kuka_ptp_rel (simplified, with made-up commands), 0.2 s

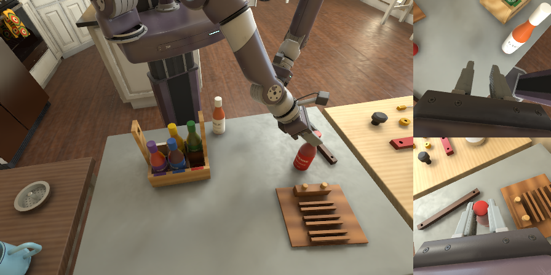R joints -28 55 40 52 125 20 37, 566 151 151, 45 56 -70, 78 -62 1, 25. L joints 25 39 49 99 86 41 -10, 334 157 136, 16 -65 -74, -97 -23 0, 32. Torso joints 878. Base. Camera 755 -290 614, -59 29 -75, 51 86 -7

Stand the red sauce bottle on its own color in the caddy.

R: PTP_REL {A1 0.62, A2 -3.10, A3 -0.27, A4 3.06, A5 -1.74, A6 0.11, A7 1.29}
R: GRIP(14.7)
L: PTP_REL {A1 -0.01, A2 -0.07, A3 0.07, A4 0.04, A5 0.08, A6 -0.01, A7 -0.09}
